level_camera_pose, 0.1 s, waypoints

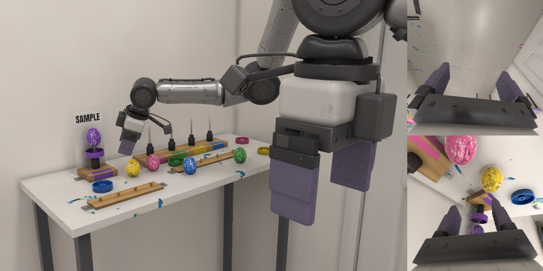R -231 301 1055, -38 91 17, 14 23 -96, 63. L 113 135 321, -1 100 0, 73 1 68, 94. Base. Camera 396, 0 25 97, 100 0 0
R442575514462591517514523404063 L528534330499600500573501568094 B500500500

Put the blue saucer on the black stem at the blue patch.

R439575506454587520562547437070
